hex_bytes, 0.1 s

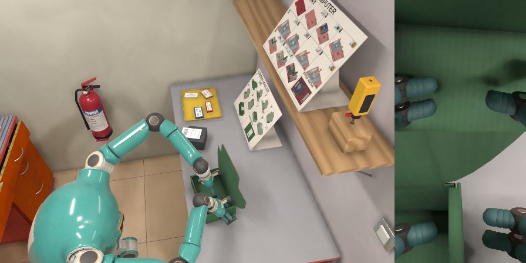R 91 1363 737, 58 79 20, 31 1 -95, 40, tips 0 -29 129, 12 28 131, -12 27 131. L 4 1382 879, 20 98 9, 33 2 -94, 43, tips 0 31 129, 12 -28 131, -12 -29 131. Base. Camera 1404, -4 73 68, 100 5 0

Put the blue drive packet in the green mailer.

80A8186F58076FE807AFE80080080080080080080080080080D7E871C8097FE7E5B22800800800800800800800800800800800800
